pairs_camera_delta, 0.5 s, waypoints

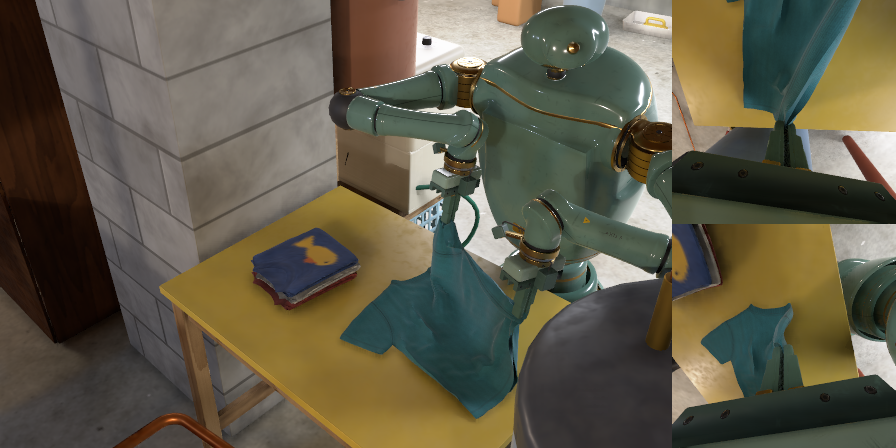R 252 -16 1605, -10 85 51, 79 -24 56, 3. L 350 163 1351, -10 85 51, 87 -18 46, 4. Base. Camera 1098, -3 -82 -58

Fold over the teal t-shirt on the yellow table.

R: position x=+25 y=+18 z=+22 rotation rx=+1.6 ry=+0.6 rz=-2.3 grip=-3 | L: position x=+31 y=+20 z=+24 rotation rx=+1.2 ry=+1.0 rz=-1.8 grip=-4
